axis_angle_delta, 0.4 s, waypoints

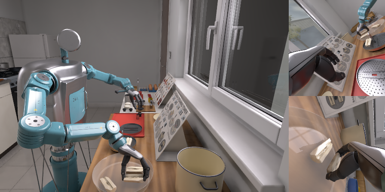R 557 -390 33, 5 -46 -89, 99 11 0, 71, tips 15 5 125, 21 91 126, 4 91 125. L 500 139 151, 30 -31 -90, -62 65 -44, 40, tips 15 -20 124, 21 -74 125, 4 -75 125. Base. Camera 659 -997 573, -9 95 -29, 100 10 1

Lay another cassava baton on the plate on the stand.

right position: -0.2 0.4 15.7; rotation: -0.27 0.26 0.93 1.1; gripper: 5.6; thumb: 0.1 1.7 0.0; index: -0.1 -1.1 0.0; middle: 0.0 -0.6 0.0
left position: 0.0 0.0 0.0; gripper: 4.0; thumb: 0.0 0.0 0.0; index: 0.0 0.0 0.0; middle: 0.0 0.0 0.0
base: 0.0 0.0 0.0
